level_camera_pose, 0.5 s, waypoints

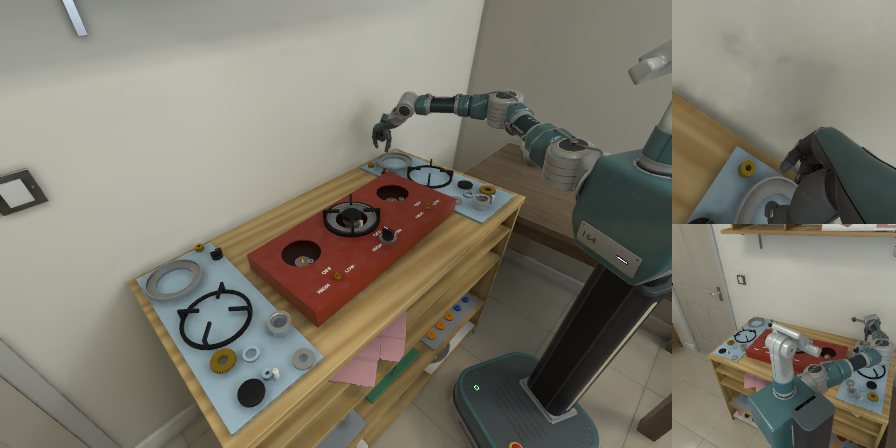R 165 607 1298, 1 100 1, -65 -1 76, 23, tips 15 20 124, 15 73 125, 6 43 74, -10 40 66, -21 39 60. Base. Camera 1558, -2 61 79, 100 4 0
R541652575501600501435499576023t500500500i500500500m500500500r500500500l500500500 B500500500

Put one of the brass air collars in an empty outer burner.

R535652575500600501435499576023m500500499l500500499
